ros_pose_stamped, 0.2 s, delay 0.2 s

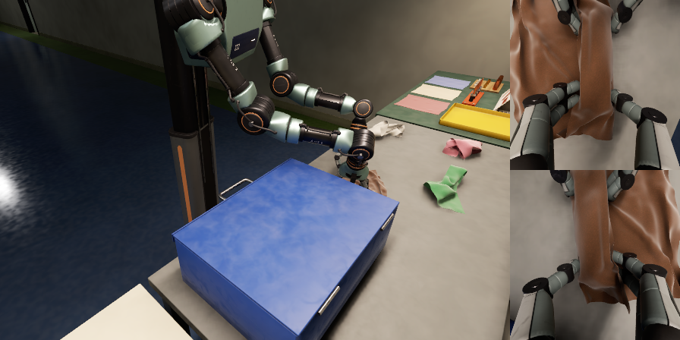R 529 -59 844, -5 37 -93, 100 9 -2, 41, tips 0 -29 146, 12 28 147, -12 29 147. L 519 54 847, -3 -44 -90, -100 -7 7, 41, tips 0 29 146, 12 -28 147, -12 -29 147. Base. Camera 517 -967 1458, -29 79 -54, 94 35 0
right_pose: {position: {x: 0.5292, y: -0.0590, z: 0.8444}, orientation: {x: -0.665, y: -0.722, z: -0.123, w: 0.147}}
right_gripper: {position: 0.0408}
right_thumb: {thumb_x: 0.0000, thumb_y: -0.0293, thumb_z: 0.1460}
right_index: {index_x: 0.0115, index_y: 0.0282, index_z: 0.1470}
right_middle: {middle_x: -0.0115, middle_y: 0.0289, middle_z: 0.1469}
left_pose: {position: {x: 0.5193, y: 0.0542, z: 0.8473}, orientation: {x: 0.718, y: -0.659, z: 0.139, w: 0.177}}
left_gripper: {position: 0.0410}
left_thumb: {thumb_x: 0.0000, thumb_y: 0.0294, thumb_z: 0.1462}
left_index: {index_x: 0.0115, index_y: -0.0283, index_z: 0.1470}
left_middle: {middle_x: -0.0115, middle_y: -0.0291, middle_z: 0.1468}
base: {forward: 0.0000, left: 0.0000, turn_left: 0.000}

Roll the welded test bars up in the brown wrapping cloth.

right_pose: {position: {x: 0.5292, y: -0.0590, z: 0.8445}, orientation: {x: -0.665, y: -0.722, z: -0.123, w: 0.147}}
right_gripper: {position: 0.0233}
right_thumb: {thumb_x: 0.0000, thumb_y: -0.0231, thumb_z: 0.1439}
right_index: {index_x: 0.0115, index_y: 0.0250, index_z: 0.1463}
right_middle: {middle_x: -0.0115, middle_y: 0.0247, middle_z: 0.1460}
left_pose: {position: {x: 0.5193, y: 0.0541, z: 0.8473}, orientation: {x: 0.718, y: -0.659, z: 0.138, w: 0.177}}
left_gripper: {position: 0.0236}
left_thumb: {thumb_x: 0.0000, thumb_y: 0.0225, thumb_z: 0.1435}
left_index: {index_x: 0.0115, index_y: -0.0251, index_z: 0.1458}
left_middle: {middle_x: -0.0115, middle_y: -0.0254, middle_z: 0.1454}
base: {forward: 0.0001, left: 0.0000, turn_left: 0.000}
